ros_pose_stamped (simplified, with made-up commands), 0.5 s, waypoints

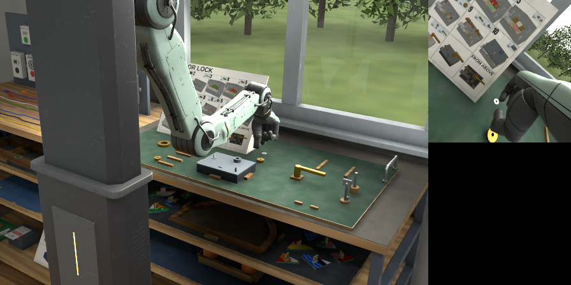R 706 22 52, -1 0 -100, 99 14 -1, 9, tips 22 36 129, 24 77 131, 8 52 89, -13 49 80. Base. Camera -800 -758 735, 78 51 -37, 55 -83 1
pose: {position: {x: 0.7056, y: 0.0218, z: 0.0517}, orientation: {x: -0.657, y: -0.754, z: 0.001, w: 0.004}}
gripper: {position: 0.0092}
thumb: {thumb_x: 0.0224, thumb_y: 0.0361, thumb_z: 0.1290}
index: {index_x: 0.0240, index_y: 0.0768, index_z: 0.1310}
middle: {middle_x: 0.0079, middle_y: 0.0522, middle_z: 0.0893}
ring: {ring_x: -0.0133, ring_y: 0.0486, ring_z: 0.0795}
base: {forward: 0.0000, left: 0.0000, turn_left: 0.000}

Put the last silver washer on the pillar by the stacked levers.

pose: {position: {x: 0.7428, y: 0.0144, z: 0.0342}, orientation: {x: -0.658, y: -0.753, z: -0.001, w: 0.000}}
gripper: {position: 0.0089}
thumb: {thumb_x: 0.0225, thumb_y: 0.0361, thumb_z: 0.1290}
index: {index_x: 0.0240, index_y: 0.0769, index_z: 0.1310}
middle: {middle_x: 0.0078, middle_y: 0.0522, middle_z: 0.0894}
ring: {ring_x: -0.0133, ring_y: 0.0486, ring_z: 0.0793}
